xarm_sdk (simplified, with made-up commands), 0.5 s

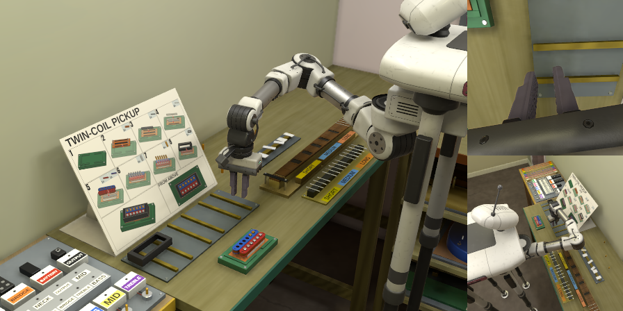R 565 251 82, -1 0 -100, 98 19 -1, 20. Base. Camera -175 1440 910, 48 -75 -45, -83 -55 3
arm.set_servo_cartesian([564.6, 250.8, 82.0, -179.7, -0.2, 100.9])
arm.set_gripper_position(156)
base.move(0.0, 0.0, 0.0)

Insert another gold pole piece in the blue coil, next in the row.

arm.set_servo_cartesian([651.2, 163.0, 81.7, -180.1, 0.0, 109.4])
